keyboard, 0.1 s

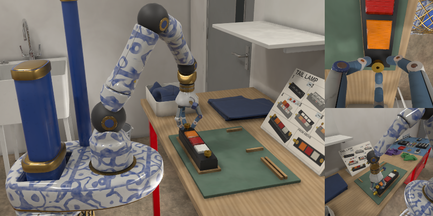R 81 594 1334, -1 100 0, -97 -1 25, 36, tips 0 -26 146, 23 13 147, -22 13 146. Base. Camera 676, -1 36 93, 100 3 0

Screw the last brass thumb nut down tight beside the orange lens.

> q13 x1
